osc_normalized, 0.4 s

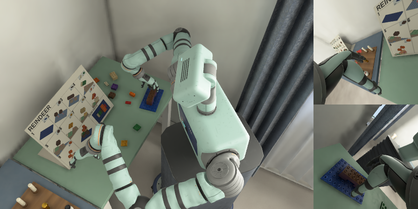R 131 -443 90, -2 -1 -100, -77 64 1, 53, tips 13 -7 104, 12 81 104, 5 37 63. L 517 -55 230, 0 0 -100, -100 0 0, 81, tips 13 10 103, 18 -89 104, 3 -89 105. Base. Camera 394 503 1303, -18 -56 -81, -95 30 0

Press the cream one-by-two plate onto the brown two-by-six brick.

[0.290, -0.234, -0.052, -0.028, 0.007, -0.706, 0.27, 0.001, 0.086, -0.087, 0.003, -0.046, -0.040, 0.000, 0.000, 0.000, 0.000, 0.000, 0.000, 0.000, 0.000, 0.000, -1.00, 0.000, 0.000, 0.000, 0.000, 0.000, 0.000, 0.000, 0.000, 0.000, 0.000, 0.000, 0.000]
